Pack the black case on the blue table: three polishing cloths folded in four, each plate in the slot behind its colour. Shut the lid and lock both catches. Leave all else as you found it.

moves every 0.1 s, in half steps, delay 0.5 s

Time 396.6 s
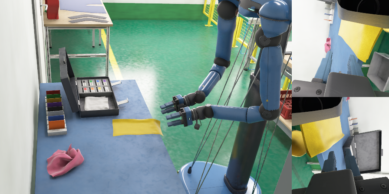C530 R544755663408525471475403494031e637707741 L550755635404525487525597505043e668707603

R500536498496500509500 L500534502498500508500
R500520500 L502518500499500504500
hold
hold
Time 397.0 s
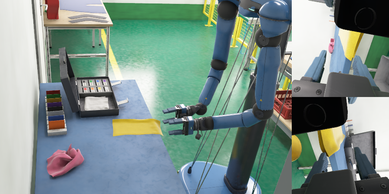C530 R547766662405510470491400497060e632709736 L553766636401510487510600502060e661709606

L500500498
hold
R500500500
hold
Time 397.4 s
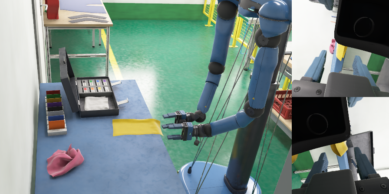C530 R547773662405503469497400500060e627710726 L553773637401503487503600501060e652710612

hold
R500500498
hold
hold
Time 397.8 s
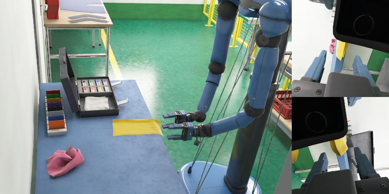C530 R547773662405503470497400500060e627710727 L553773637401503487503600501060e652710612

hold
R491500496500508500500 L482498498500508500500
R479500493500514500500 L464498494500514500500
R467498491500510500500 L459500491500510500500
R463498492 L461500491
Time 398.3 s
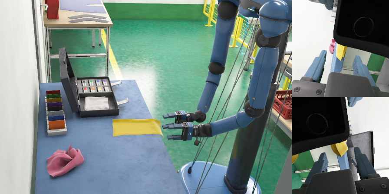C530 R548773662405503470497400500060e627710726 L553773637401504487503600501060e652710612

R469496493 L469498493
R479496495 L479496495
R490496498
L500498498
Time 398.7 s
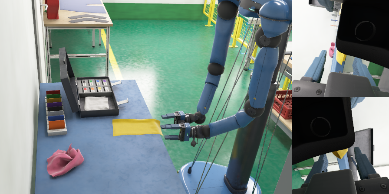C530 R544773661403503475497400500060e625710723 L548773636400504493503600501060e652710613

hold
hold
R500496500500500500493 L500496500500500500493
R500494500 L500494502
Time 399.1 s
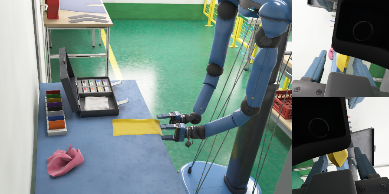C530 R538772659403503476496400500060e623710719 L542772634400503494503600501060e649710615

R500494500 L500494502
R500492498 L500492500
R500494500500500500493 L500494500500500500493
R500498500 L500496500
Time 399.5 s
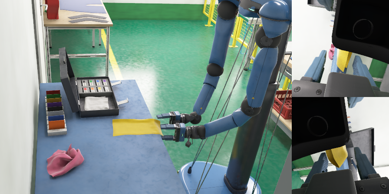C530 R538772659403503476496400500060e623710719 L542772634400504494503600501060e649710615

R500500500500500500493 L500498500500500500493
hold
R500498500500500500493 L500500500500500500493
hold
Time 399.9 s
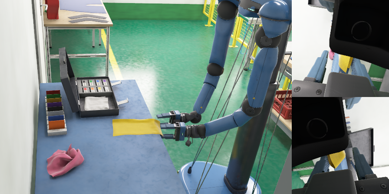C530 R538770659403503476497400500047e623710720 L542771634400504494504600501047e650710615

R500500500500500500493 L500498500500500500493
hold
R500500500500500500493 L500500500500500500493
hold
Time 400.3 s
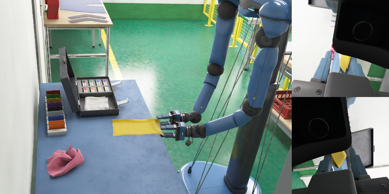C530 R538770659403504476496400500033e624710720 L542770634400504494504600501033e651710614

R500500502500500500493 L500500500500500500493
hold
R500498500500500500495 L500500500500500500496
hold
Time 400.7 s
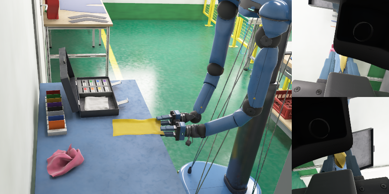C530 R538770659403504476496400500018e624710720 L542770634400504494504600501018e651710614

L500498500500500500497
hold
R502500500500500500497
R502500500500500500497
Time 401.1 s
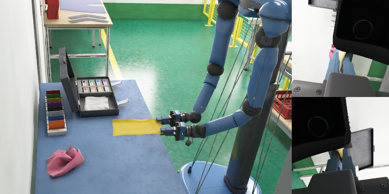C530 R538770659403504476496400500010e624710720 L542770634400504494504600501005e651710614

R500500500500500500497
hold
R500500500500500500497
hold
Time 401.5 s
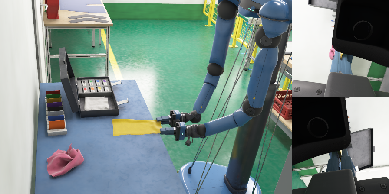C530 R538770659403504476496400500009e624710721 L542770634400504494504600501002e651710614

hold
R500498500 L500498500
R496486499501500496500 L498486500501500496500
R494470501502502492500 L494470499500500492500
R492454500503500488500 L492454498501500488500
R490444498504500484500 L490444498504500484500
R486440497504500484500 L486440497504498484500
R482442496502498484500 L482442496501498486500
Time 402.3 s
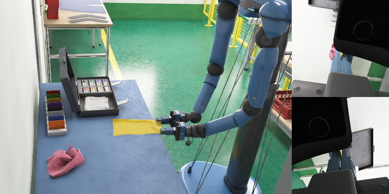C530 R538770659403504476496400500009e625710722 L542770634400504494504600501002e652710614

R478444497502498484500 L478444497501498486500
R476444497504498484500 L478446497504498484500
R476444497504498484500 L478444497504498484500
R476444497503498486500 L478444497502498484500
